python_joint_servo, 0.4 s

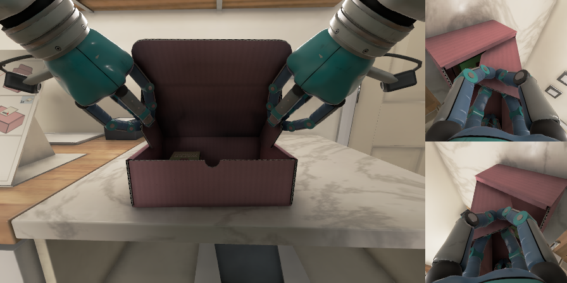R joints 90 54 -74 132 -130 72 146, 460 -79 128, 66 31 -68, -64 71 -30, 3, tips 0 -7 123, 10 0 124, 0 9 124, -10 0 125. L joints 88 63 -74 140 -132 76 152, 443 133 128, 70 -24 -67, 55 78 30, 1, tips 0 7 123, 10 0 123, 0 -8 124, -9 0 123. Torso joints 388. Base. Head 4 14. Camera 170 6 160, 97 7 -24, 7 -100 0
right.servo_j([1.566, 0.950, -1.296, 2.302, -2.275, 1.264, 2.557])
right.gripper.move(0.003)
right.move_thumb(0.000, -0.007, 0.123)
right.move_index(0.010, 0.000, 0.124)
right.move_middle(0.000, 0.009, 0.124)
right.move_ring(-0.010, 0.000, 0.125)
left.servo_j([1.534, 1.098, -1.293, 2.449, -2.307, 1.325, 2.660])
left.gripper.move(0.001)
left.move_thumb(0.000, 0.007, 0.123)
left.move_index(0.010, 0.000, 0.123)
left.move_middle(0.000, -0.008, 0.124)
left.move_ring(-0.009, 0.000, 0.123)
torso.move(0.388)
base.move(0.000, 0.000, 0.000)
head.move(0.069, 0.243)

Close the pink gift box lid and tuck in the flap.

right.servo_j([1.563, 0.952, -1.295, 2.298, -2.273, 1.256, 2.553])
right.gripper.move(0.026)
right.move_thumb(0.000, -0.022, 0.123)
right.move_index(0.023, 0.000, 0.123)
right.move_middle(0.000, 0.023, 0.123)
right.move_ring(-0.023, 0.000, 0.124)
left.servo_j([1.530, 1.101, -1.293, 2.442, -2.300, 1.310, 2.652])
left.gripper.move(0.000)
left.move_thumb(-0.001, -0.007, 0.114)
left.move_index(-0.001, 0.000, 0.117)
left.move_middle(-0.004, 0.016, 0.105)
left.move_ring(0.009, 0.000, 0.111)
